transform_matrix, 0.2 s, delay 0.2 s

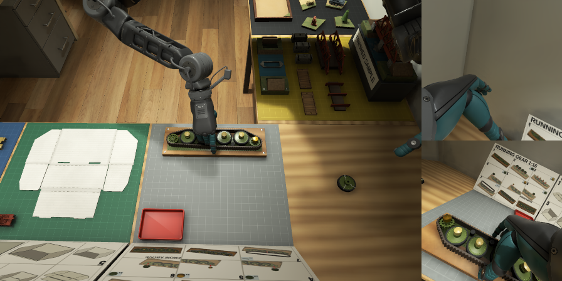R 485 -184 35, 0 17 -99, 100 -1 -1, 52, tips 15 1 124, 15 92 126, 6 44 72, -10 41 64. L 751 165 371, 59 -51 -63, -73 -67 -15, 96, tips 15 12 123, 21 -106 124, 4 -106 125, -13 -107 122. Base. Camera 926 -165 748, -52 -3 -86, -2 100 -2
right matrix: 0.009 1.000 -0.004 0.485 0.986 -0.008 0.169 -0.184 0.169 -0.006 -0.986 0.035; gripper: 0.052; thumb: 0.015 0.001 0.124; index: 0.015 0.092 0.126; middle: 0.006 0.044 0.072; ring: -0.010 0.041 0.064
left matrix: 0.347 -0.730 0.588 0.751 -0.547 -0.667 -0.506 0.165 0.762 -0.146 -0.631 0.371; gripper: 0.096; thumb: 0.015 0.012 0.123; index: 0.021 -0.106 0.124; middle: 0.004 -0.106 0.125; ring: -0.013 -0.107 0.122
base: 0.000 0.000 0.000

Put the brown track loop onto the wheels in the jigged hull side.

right matrix: 0.018 1.000 -0.003 0.487 0.984 -0.017 0.179 -0.187 0.179 -0.007 -0.984 0.075; gripper: 0.051; index: 0.015 0.091 0.126; middle: 0.006 0.044 0.073; ring: -0.010 0.040 0.065
